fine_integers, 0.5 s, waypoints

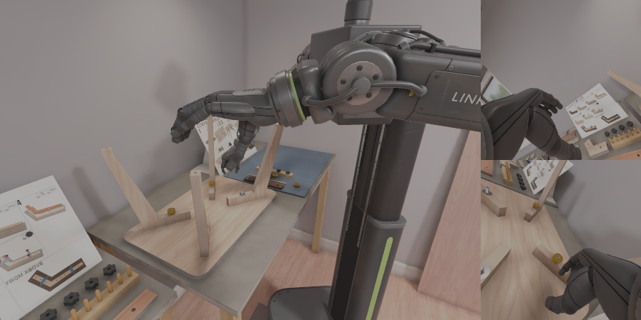R 374 -307 111, -4 6 -100, 100 8 -4, 25, tips 13 13 104, 13 66 105, 6 36 63, -8 34 55, -18 33 50. L 418 383 479, 50 -15 -85, -81 26 -52, 67, tips 12 1 105, 17 -79 106, 3 -79 105, -11 -79 102, -23 -80 90. Base. Camera 394 726 605, -6 -92 -39, -100 7 -1
37449,-30685,11105,-20869,-22535,-246,2543,1278,1310,10449,1280,6583,10497,554,3643,6280,-835,3362,5512,-1783,3269,4961,41764,38271,47856,-16227,22172,-6206,6675,1231,57,10457,1746,-7867,10583,303,-7887,10508,-1080,-7884,10235,-2301,-8010,8976,0,0,0

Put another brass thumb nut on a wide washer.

19672,-41097,8500,-22679,-21403,7,2576,1294,1341,10450,1282,6601,10499,555,3644,6291,-840,3368,5534,-1764,3275,5000,41779,38308,47849,-16228,22170,-6190,6685,1246,95,10456,1741,-7915,10576,299,-7890,10503,-1076,-7878,10228,-2312,-7974,8988,-5,0,0
